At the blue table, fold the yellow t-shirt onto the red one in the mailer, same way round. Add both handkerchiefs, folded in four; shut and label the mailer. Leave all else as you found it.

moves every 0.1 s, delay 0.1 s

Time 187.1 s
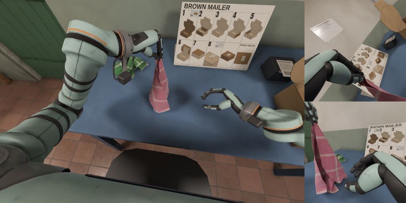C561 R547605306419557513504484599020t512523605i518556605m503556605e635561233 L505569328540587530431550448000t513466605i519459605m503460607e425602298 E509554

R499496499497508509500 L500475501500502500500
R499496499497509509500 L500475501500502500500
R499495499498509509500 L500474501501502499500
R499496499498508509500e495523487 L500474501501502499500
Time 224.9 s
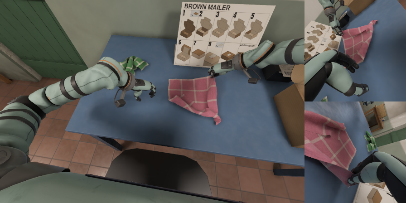C561 R572624351504596529401500514000t511535606i517543606m502542607e607533284 L490617320501600499410501457040t513487604i518435605m503434606e400592292 E509554

L482505512500493501500
L487503508501495500500
hold
L498499500
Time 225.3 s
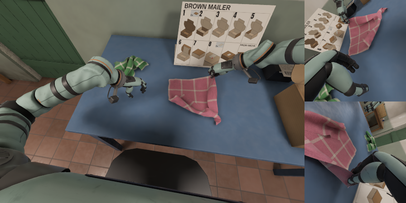C561 R572624351504596529401500514000t511535606i517543606m502542607e607533284 L482619326501600499415501448040t513487604i518435605m503434606e395591287 E509554

hold
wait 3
L501498499
hold
hold
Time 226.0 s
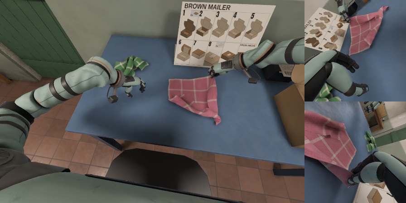C561 R572624351504596529401500514000t511535606i517543606m502542607e607533284 L482619326501600500415501447040t513487604i518435605m503434606e395591287 E509554

hold
L504499502500496500500t500499500i500501500m500501500
L509500505500492500500
L514501508500489500500
L517502511500486500500
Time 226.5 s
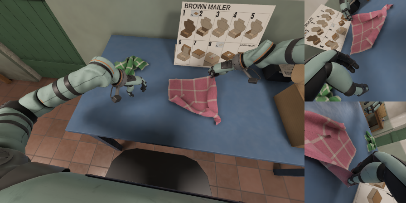C561 R572624351504596529401500514000t511535606i517543606m502542607e607533284 L484620327501600500418501442038t513486604i518435605m503435606e397592289 E509554

L518501512500485500500
L517501511500485501500
L517501511501485500500
L517501511501484500500
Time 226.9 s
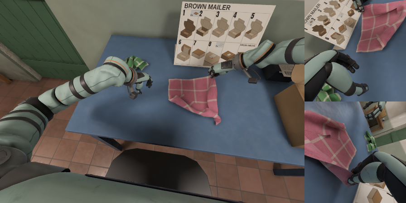C561 R572624351504596529401500514000t511535606i517543606m502542607e607533284 L491621333500600499433499426038t513486604i518435605m503435606e407596294 E509554

L517502511500484500500
L518502511500485500500
L518501511501485500500
L517501511501485500500
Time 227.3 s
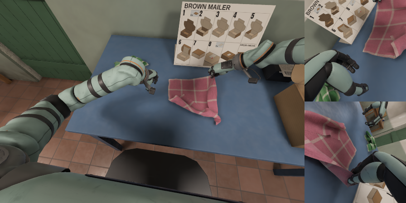C561 R572624351504596529401500514000t511535606i517543606m502542607e607533284 L499623338501600499453499412038t513486604i518435605m503435606e419599298 E509554

L517502511500485500500
L517501511500485500500
L517501511501485500500
L517502512501485500500
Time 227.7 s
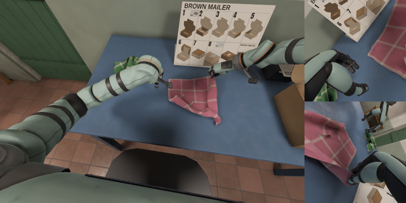C561 R572624351504596529401500514000t511535606i517543606m502542607e607533284 L507624344500600499475499403038t513486604i518435605m503435606e432601300 E509554

L517502512500485500500
L517501511500485500500
L517501511501485500500
L516502511501485500500
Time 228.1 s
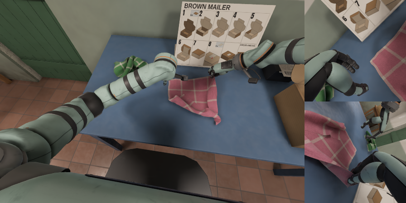C561 R572624351504596529401500514000t511535606i517543606m502542607e607533284 L515625349500600499498499400038t513486604i518435605m503435606e446601301 E509554

L516506510501489500500
L515509509501493500500
L513512508501496499500
L512514507
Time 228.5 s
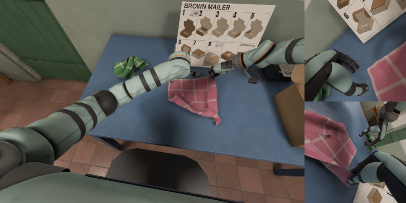C561 R572624351504596529401500514000t511535606i517543606m502542607e607533284 L522629354500600499516499401038t513486604i518436605m503435606e458598301 E509554

L509512505
L506508502
L503502501
L500499500
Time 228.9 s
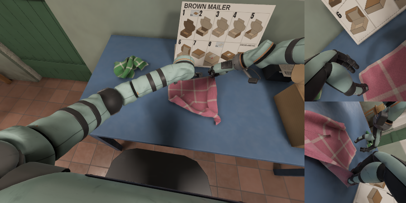C561 R572624351504596529401500514000t511535606i517543606m502542607e607533284 L527635357500600500517500401038t513486604i518436605m503435606e463596301 E509554

hold
hold
hold
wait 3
L498498498
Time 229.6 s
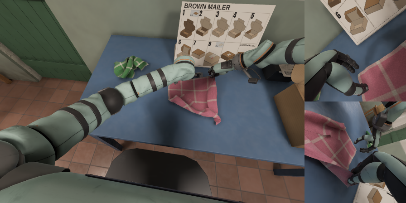C561 R572624351504596529401500514000t511535606i517543606m502542607e607533284 L527635357501600500517500401038t513486604i518436605m503435606e463596302 E509554

hold
hold
hold
L499501499
L499504499
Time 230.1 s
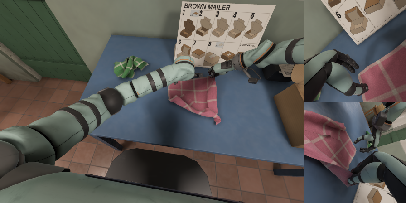C561 R572624351504596529401500514000t511535606i517543606m502542607e607533284 L527635357501600500517500401038t513486604i518436605m503435606e463596301 E509554

L499507499
L498508498
L498508498
L499508498
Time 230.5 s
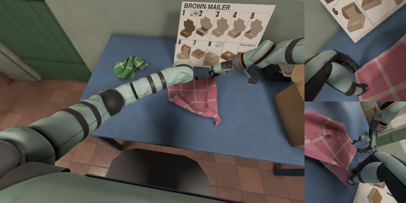C561 R572624351504596529401500514000t511535606i517543606m502542607e607533284 L527639357501600500517500401038t513486604i518436605m503435606e462597301 E509554

L499506498
L499503498
hold
L499499499
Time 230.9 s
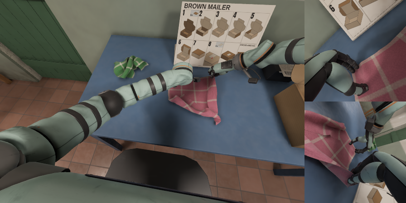C561 R572624351504596529401500514000t511535606i517543606m502542607e607533284 L527642357501600500517500401038t513486604i518436605m503435606e463597300 E509554

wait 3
L498500499
L498501499
L499501499m501500500
L499502499
L499502499499500500500
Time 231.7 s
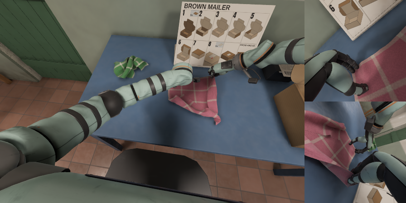C561 R572624351504596529401500514000t511535606i517543606m502542607e607533284 L527642357501600500517500401038t513486604i518436605m503436605e463597300 E509554

hold
hold
Lt500495500i500504500m500504500
hold
Li500504500
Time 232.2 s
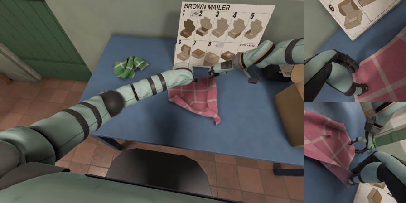C561 R572624351504596529401500514000t511535606i517543606m502542607e607533284 L527642357500600500517500401037t512486604i518436605m504436605e463597301 E509554

Lt500496500i500504500m500504500
Lt500496500i500504500m500504500
L498502499t500496500i500504500
Lt501495500i500504500m500504500
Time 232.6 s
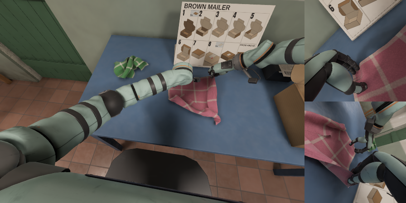C561 R572624351504596529401500514000t511535606i517543606m502542607e607533284 L527642357501600500517500401029t512482604i518440605m504441605e463597301 E509554

Li500504501m500504501
Lt500495500
Lt500495500i500505500m499504500
Lt500495500i500507500m499505500
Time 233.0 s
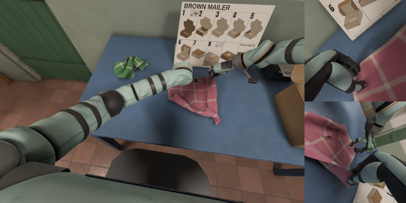C561 R572624351504596529401500514000t511535606i517543606m502542607e607533285 L527642357501600500517500401021t513478605i518444606m504446605e463597301 E509554

Lt500495500m500505500
Lt500495500i500506500m500505500
Lt500495500i500507500m500505500
Lt500495500i500507500m500505500
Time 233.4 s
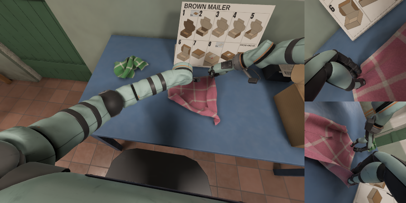C561 R572624351504596529401500514000t511535606i517543606m502542607e607533284 L527642357501600500517500401010t513473605i518450606m503451605e463597301 E509554

Lt500494500i500507499m500505500
Lt500494500i500502499m500505500
Lt500493500m500506500
L498502499t500498499m500506500
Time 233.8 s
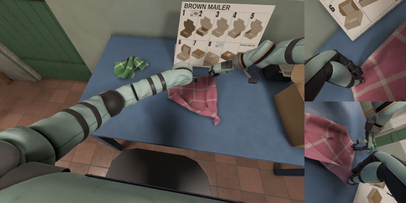C561 R572624351504596529401500514000t511535606i517543606m502542607e607533284 L527642357501600500517500401001t512469605i518455606m503457606e463597301 E509554

Lt501491497i499508498m500503498
Lt502485495i499512496m501504497
Lt502481493i498513495m501504497
hold
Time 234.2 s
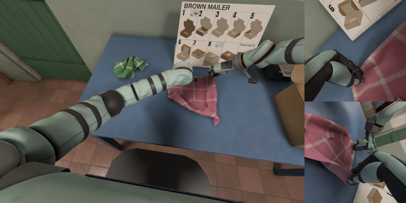C561 R572624351504596529401500514000t511535606i517543606m502542607e607533284 L527642357501600500517499401000t512468605i518456606m503459605e463597301 E509554

hold
hold
L498502499
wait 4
L498499499
L498495499
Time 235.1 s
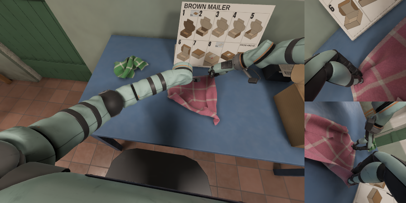C561 R572624351504596529401500514000t511535606i517543606m502542607e607533284 L527642357501600500517499401000t511468605i515457605m504459605e463597301 E509554

L498490499
L499485499
L499484499
L499486499501500501500
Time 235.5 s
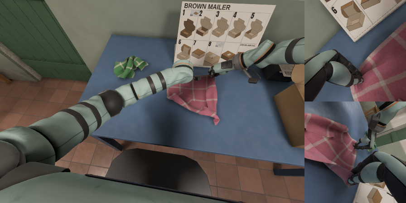C561 R572624351504596529401500514000t511535606i517543606m502542607e607533284 L527638357501600499517499401000t511467605i514457605m504459605e462597300 E509554

L499489499
L499492499
hold
hold
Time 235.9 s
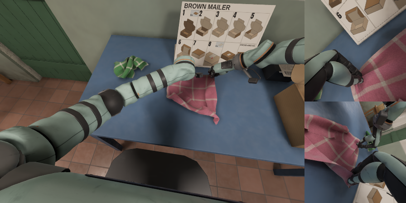C561 R572624351504596529401500514000t511535606i517543606m502542607e607533284 L527634357500600500517500401000t511467605i514457605m504459605e463597301 E509554

L499498499
hold
R499497499
R499494497 L498494498500501500500
R499490494 L496488496501502500500
R500484493 L495483494502503500500
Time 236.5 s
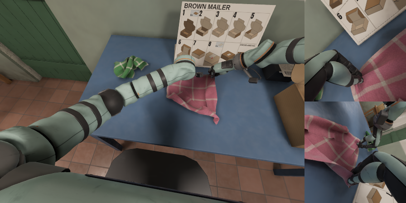C561 R572623351504596529401500514000t511535606i517543606m502542607e607532284 L527633356500600500516500401000t511467605i514457605m504459605e463597301 E509554

R500480492 L494480493502504500500
R500480491 L494479493502505500500e490499504
R500480490 L494478493502505500500e491498504
R500480491e504489491 L494478493502505500500e493499502
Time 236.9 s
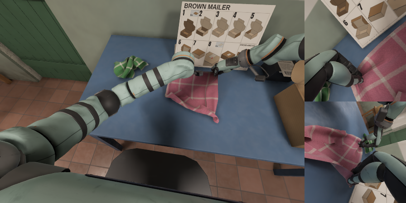C561 R572616348504595530401500514000t511535606i517543606m502542607e609526280 L525625354500600503510503401000t511467605i514457605m504459605e459598301 E509554

R500480491e505490491 L494478493502505500500e494498502
R500480490e504490490 L495479493501505500500e492495506
R500480490e505492489 L495479493501505500500e490490510
R499481490e506494489 L496479494502504500500e490488512
